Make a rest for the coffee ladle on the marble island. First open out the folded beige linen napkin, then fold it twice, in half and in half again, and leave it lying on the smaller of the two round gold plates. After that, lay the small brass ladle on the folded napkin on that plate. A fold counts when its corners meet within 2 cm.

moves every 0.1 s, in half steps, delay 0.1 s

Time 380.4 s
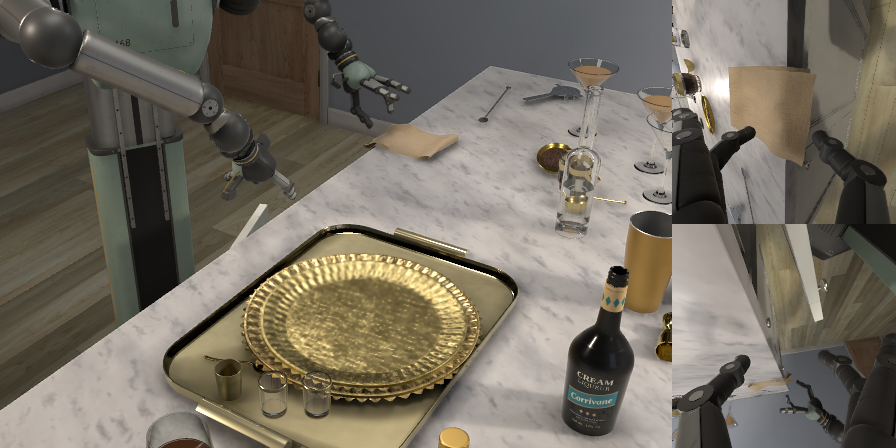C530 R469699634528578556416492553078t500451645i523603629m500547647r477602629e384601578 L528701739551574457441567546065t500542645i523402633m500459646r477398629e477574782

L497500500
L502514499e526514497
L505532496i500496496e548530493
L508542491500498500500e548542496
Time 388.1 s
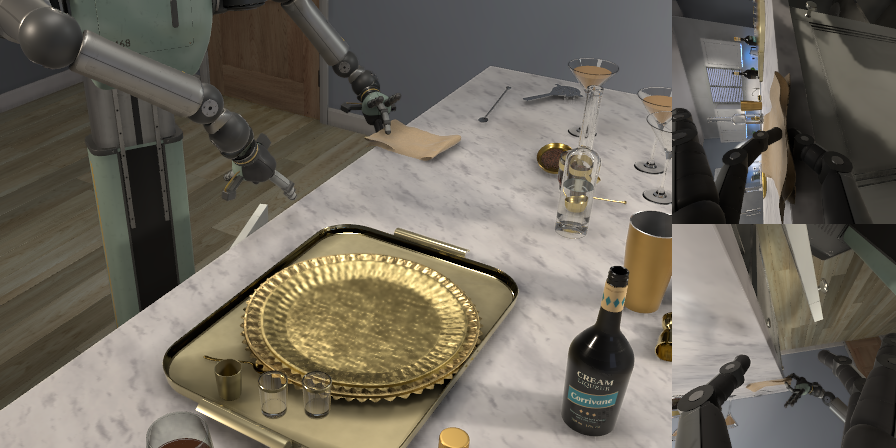C530 R468698635528578556416492553078t500451645i523603629m500547647r477602629e384601578 L533712737522521405495598520001t500510646i523401632m500492648r477399631e463630793

Li500506505r500508506
R496498498500502500500 L499494498i500506505r500506504
R490496490497506500500 L499480498501500504500i500506504
R482492481496512501500 L501464494503500510500r500505503e491472507
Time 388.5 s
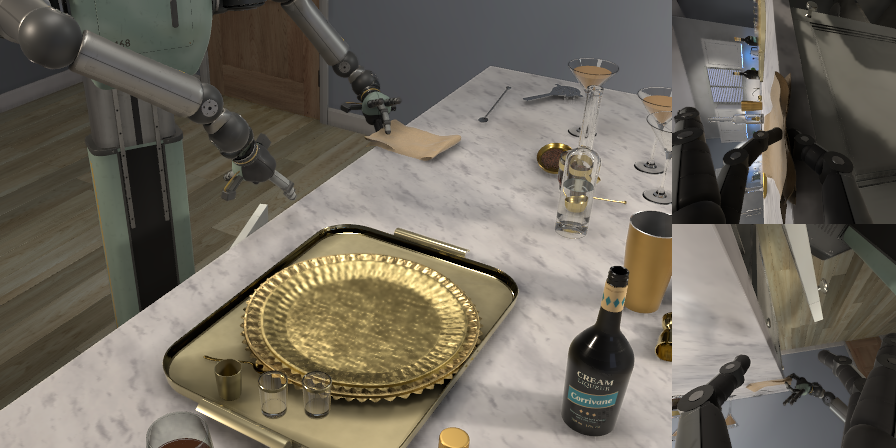C530 R468698634529578555416492554078t500451645i523603629m500547647r477602629e383601578 L533711737522521405495598520000t500510646i523407637m500492648r477409639e463629793

R471486467496522501500 L504450489505498522500i500503502r500506504e492456509
R462482458493528501500 L509440483506498531500i500505503r500506504
R458482454491530502500 L512436480509498534500t500479489m500535479
R459482451490532503500 L518434478509496534500t500477487m500537476r500501500
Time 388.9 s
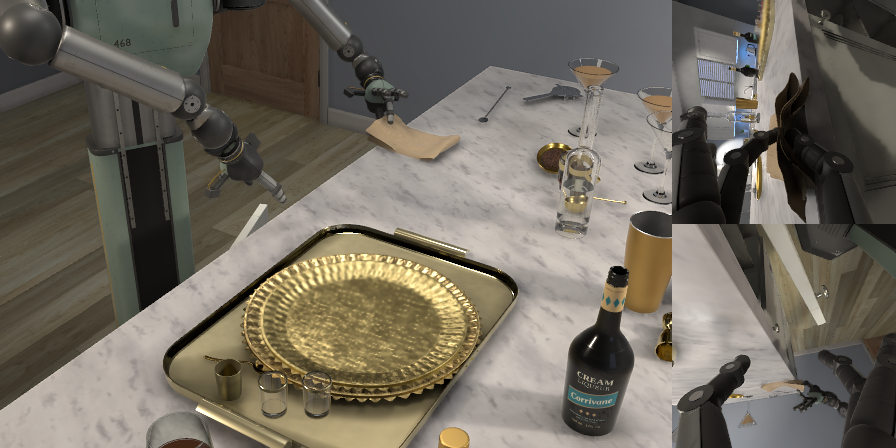C530 R462696626537581546427495568078t500451645i523603629m500547647r477602629e371597573 L535701734519529406477594524000t500510646i523413641m500492648r477415642e463617795

R459482451491532502500 L525434473512496534500i500503501
R459482451491532502500 L528430468516498533500i500502501
R459482451490534503500e453472496 L530430464519498531500i500503501r500503501
R459482451490534503500e455470497 L532428460519496528500i500504502r500504502
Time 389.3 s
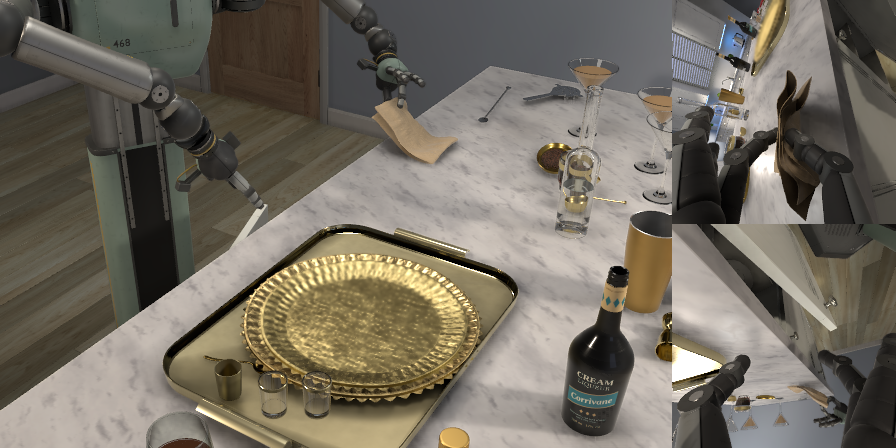C530 R454692615545584530446499584078t500451645i523603629m500547647r477602629e359592571 L541687728512543410453582533000t500510646i523417643m500492648r477416642e467603794

R459484448491532502500e456478499 L536426452519496528500r500505502
R459488445494532502500e452484497 L535424442517496528500i500503501r500504502
R462492438496534501500e456490499 L534428427513494523500
R464498434497534502500 L532434418510494515500i500502501
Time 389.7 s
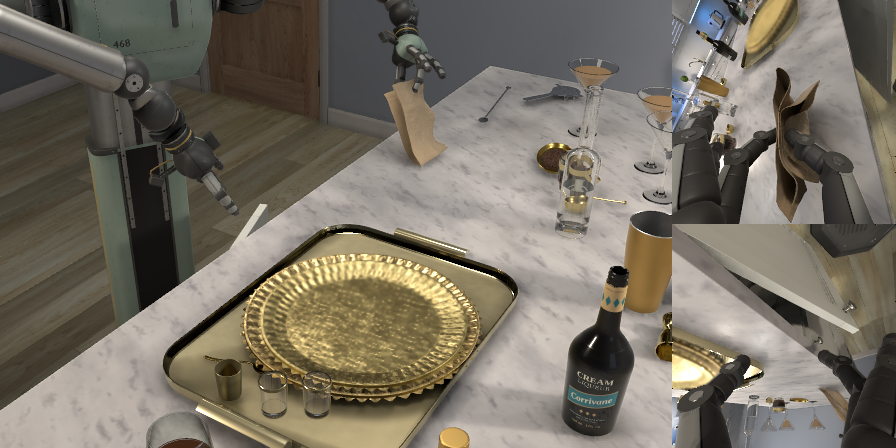C530 R446689603549586514469503595078t500451645i523603629m500547647r477602629e348588570 L549671716504557418436565542000t500510646i523421645m500492648r477421645e476593790

R466502428498534501500 L530436412507494512500t500480489m500533480r500501500
R468508424500534500500 L525444409506494511500t500485493i500502501m500525487r500502501
R469510422503534500500 L513458403503496508500t500488494m500521490r500501500
R469510422503534500500e456526496 L501472398502498503500i500501500
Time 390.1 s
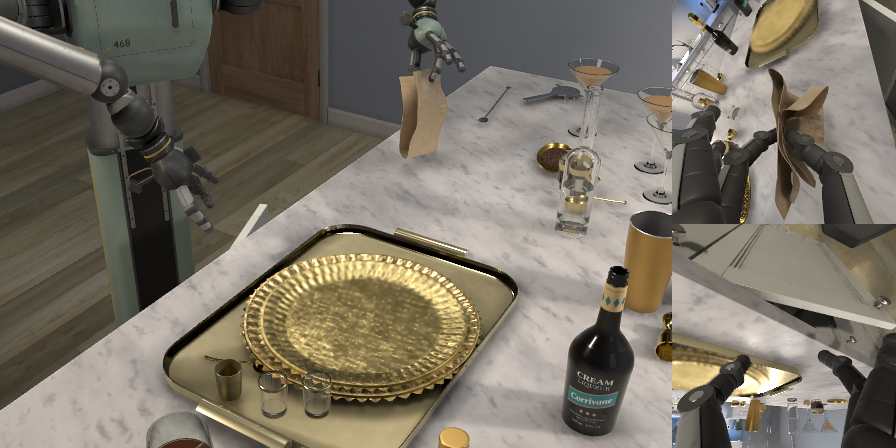C530 R439690586550586500495503600078t500451645i523603629m500547647r477602629e339590570 L556659696502562421429556542000t500510646i523423646m500492648r477423646e486592785

R468510421502534499500e459530497 L491482392500498500500e549510474
R468510421500534500500e466520499 L487486393500496500500r500499500
R470508427501532502500 L486488399t500486494i500499500m500523489
R474508434503530500500 L488490407t500488495m500521490
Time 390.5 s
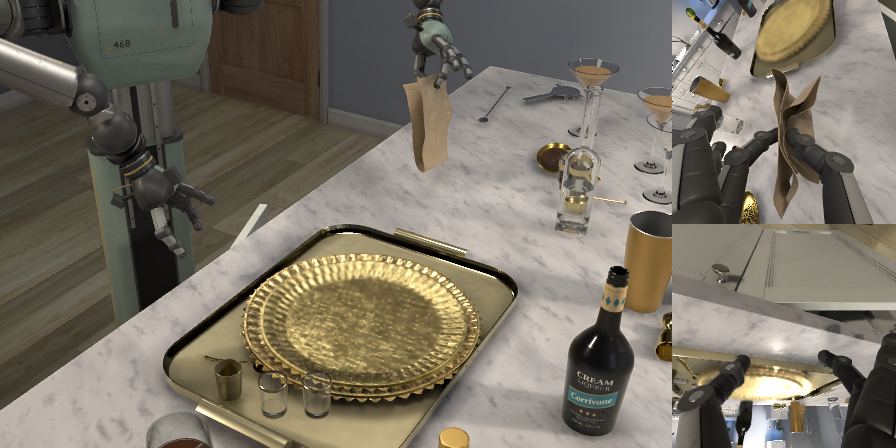C530 R433693569549586489520501598078t500451645i523603629m500547647r477602629e331595570 L555656673502563422427554542000t500511646i523424646m500492648r477423645e497594779

R480504449500522500500 L491492428499498498500
R487502467500514500500 L493494452
R492500486500508500500 L495494478
hold
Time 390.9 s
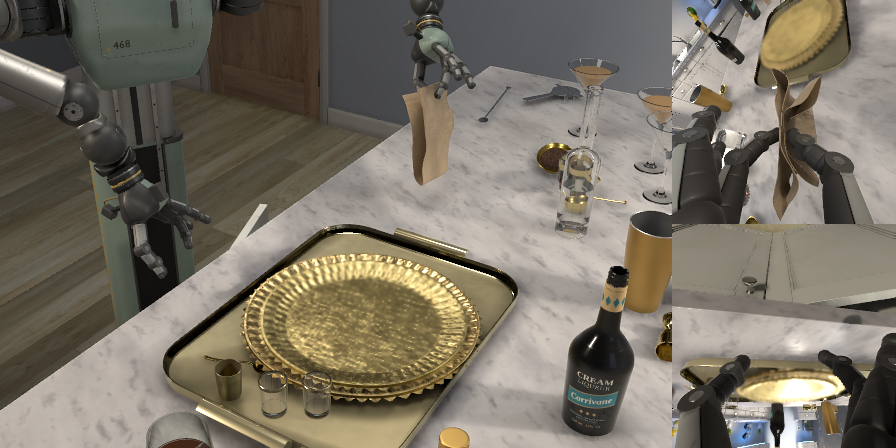C530 R429694558547587483534500594078t500451645i523603629m500547647r477602629e329596570 L554655659503563422427555541000t500511646i523422646m500493648r477422645e503597775

R497498502
hold
L496498501
hold
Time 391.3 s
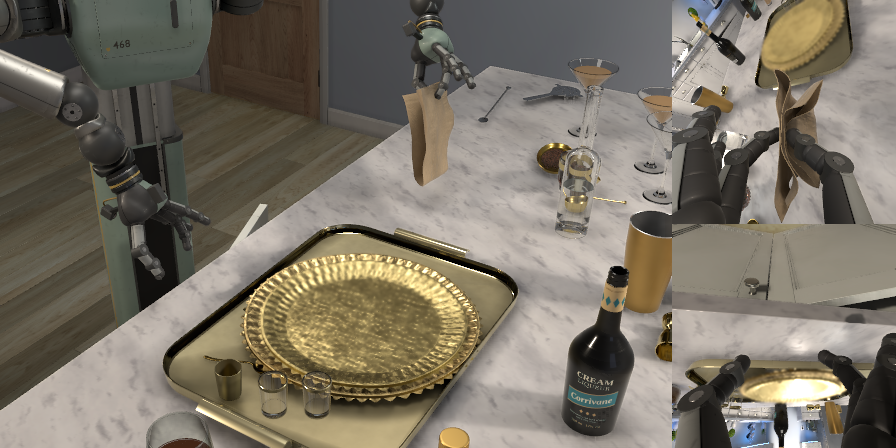C530 R429694559547587483535500594078t500451645i523603629m500547647r477602629e329596570 L554655659504563422427555541000t500511646i523423646m500493648r477422645e503597775

hold
hold
hold
hold
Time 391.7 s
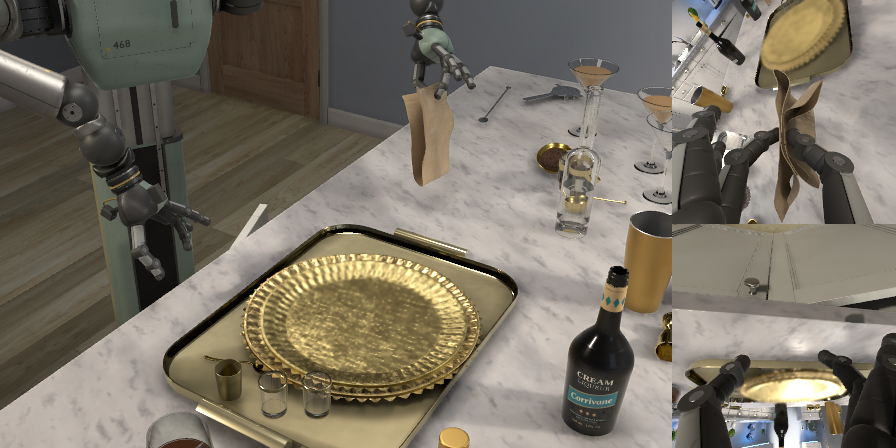C530 R429694559547587483535500594078t500451645i523603629m500547647r477602629e329596570 L554655659504563422427555541000t500511646i523423646m500493648r477422645e503597775

hold
hold
hold
hold
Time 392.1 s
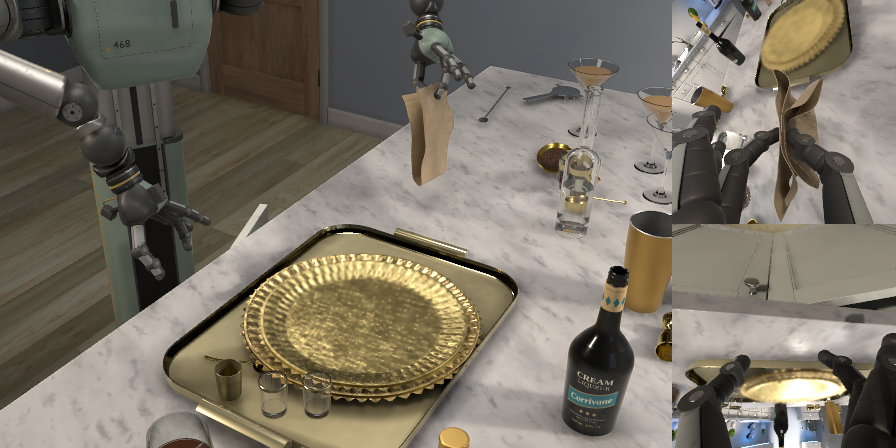C530 R429694559547587483535500594078t500451645i523603629m500547647r477602629e329596570 L554655659504563422427555541000t500511646i523423646m500493648r477422645e503597775

hold
hold
hold
hold
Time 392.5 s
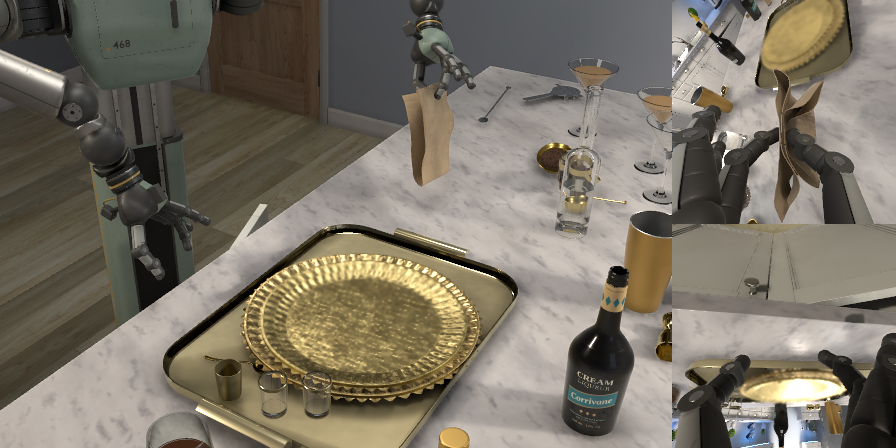C530 R429694559547587483535500594078t500451645i523603629m500547647r477602629e329596570 L554655659504563422427555541000t500511646i523423646m500493648r477422645e503597775

hold
hold
hold
hold
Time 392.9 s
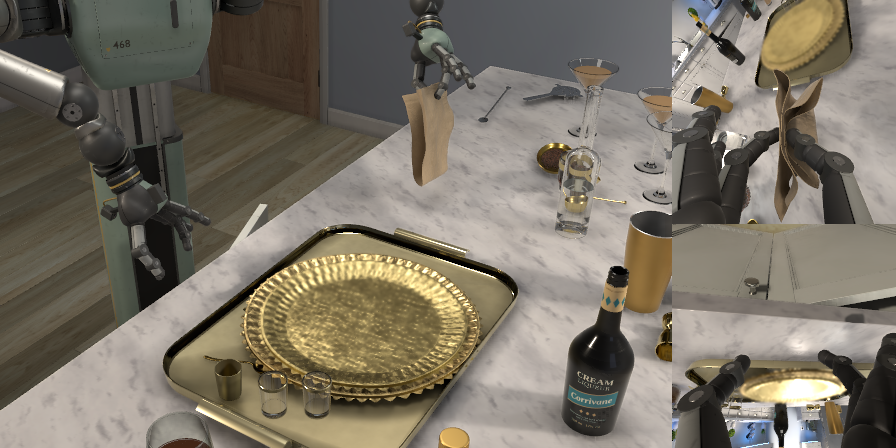C530 R429694559547587483535500594078t500451645i523603629m500547647r477602629e329596570 L554655659504563422427555541000t500511646i523423646m500493648r477422645e503597775

hold
hold
L495498481
L495496458500498500500
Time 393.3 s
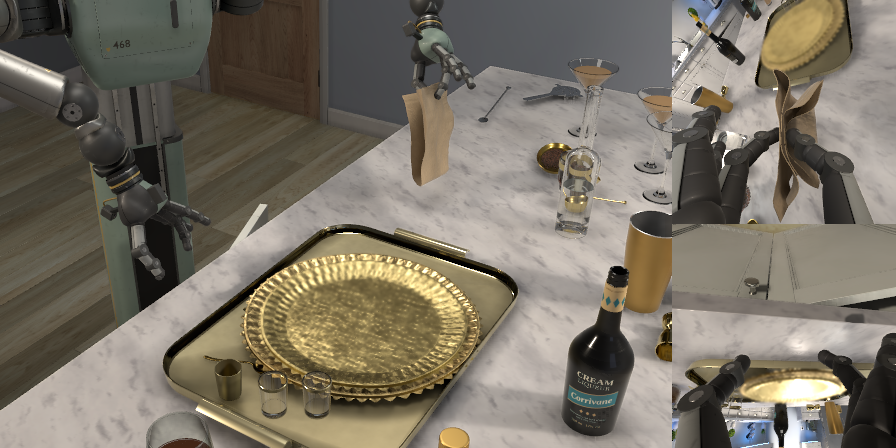C530 R429694559547587483535500594078t500451645i523603629m500547647r477602629e329596570 L553655657504562422427555541000t500511646i523423646m500493648r477422645e504597774

L496496430501494502500
L494496408501494502500
L492496397500494500500
L493496394497492500500
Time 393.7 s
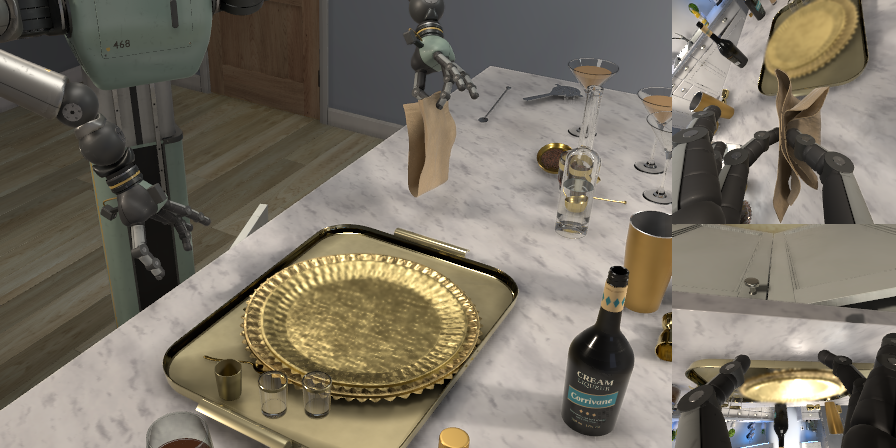C530 R429694558547587483535500594078t500451645i523603629m500547647r477602629e329596570 L553655638506563423425554538000t500511646i523423646m500493648r477422645e515602763

L491494395497492500500t500486494m500522489
L491494395500494500500
L491494395500492500500t500487494m500521490
L490496393500492500500t500486494m500522489
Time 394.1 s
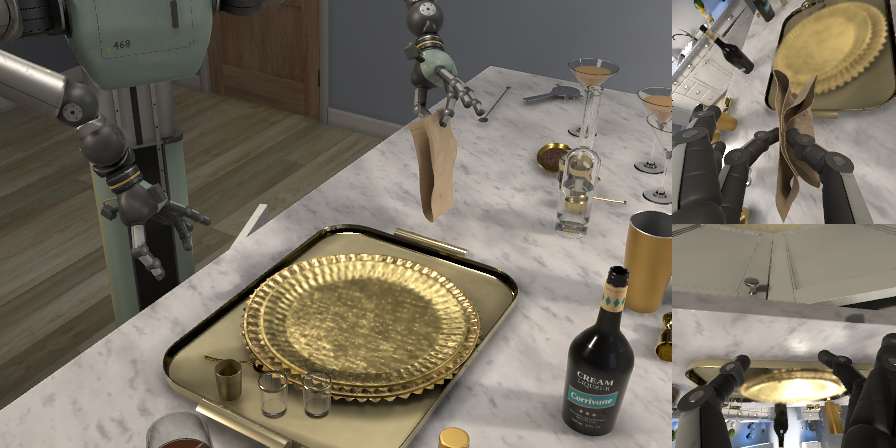C530 R429694559547587483535500594078t500451645i523603629m500547647r477602629e329596570 L552654615510563423423554534000t500511646i523423646m500493648r477422645e527610744

L490498393500492500500
L491500395500492500500t500487494m500521490e528526394
L488504395499494498500t500485493m500524488e519526388
L488504395499494498500t500486494m500523489e512524389
